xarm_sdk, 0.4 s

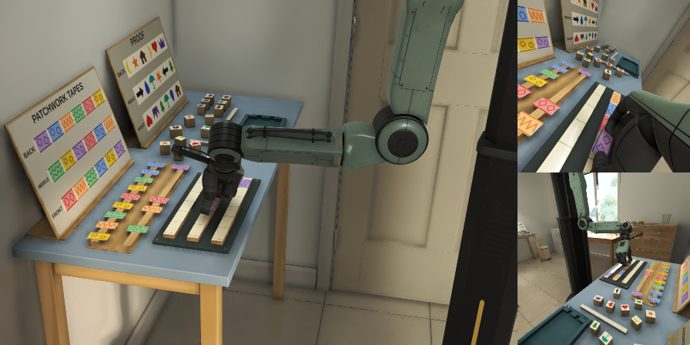R 511 44 826, 21 5 -98, 26 -97 1, 21, tips 22 28 129, 23 83 131, 8 53 84, -13 49 74. Base. Camera -183 1212 1565, 40 -81 -43, -89 -45 3
arm.set_servo_cartesian([510.9, 44.3, 825.6, 179.7, -12.8, 15.1])
arm.set_gripper_position(154)
arm.move_thumb(22.1, 27.8, 129.0)
arm.move_index(22.6, 83.0, 130.7)
arm.move_middle(7.8, 52.5, 84.3)
arm.move_ring(-13.5, 49.3, 74.3)
base.move(0.0, 0.0, 0.0)

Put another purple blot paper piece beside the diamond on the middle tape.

arm.set_servo_cartesian([512.8, 44.1, 816.7, 179.7, -10.4, 20.3])
arm.set_gripper_position(138)
arm.move_thumb(22.2, 29.3, 128.6)
arm.move_index(22.8, 81.5, 130.2)
arm.move_middle(7.8, 52.5, 84.2)
arm.move_ring(-13.4, 49.4, 74.2)
